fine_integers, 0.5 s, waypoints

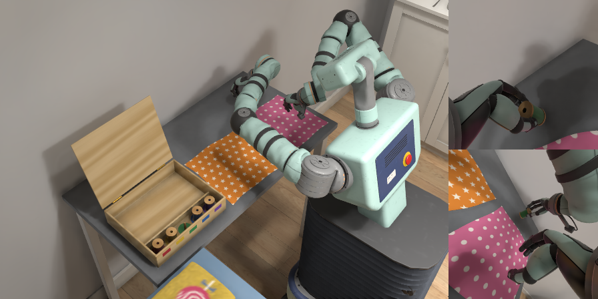R 420 -74 108, -2 -26 -97, 100 -7 0, 38, tips 13 14 104, 17 64 105, 3 65 105. L 646 -49 74, 0 0 -100, -94 -33 0, 27, tips 13 -18 104, 18 -57 105, 4 -57 105. Base. Camera -302 1094 1332, 47 -51 -72, -74 -67 -1
42027,-7362,10824,21594,20097,-2876,3787,1281,1402,10446,1738,6423,10516,296,6475,10493,64625,-4883,7418,-25597,18200,-45,2684,1267,-1771,10435,1810,-5734,10525,350,-5695,10490,0,0,0

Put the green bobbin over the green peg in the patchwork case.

42013,-7294,10833,21582,20087,-2892,3787,1292,1412,10448,1734,6444,10519,297,6482,10489,60649,5045,10306,-26271,17199,-28,1174,1368,-3137,10090,1700,-4709,10251,350,-5095,10390,-1,1,1
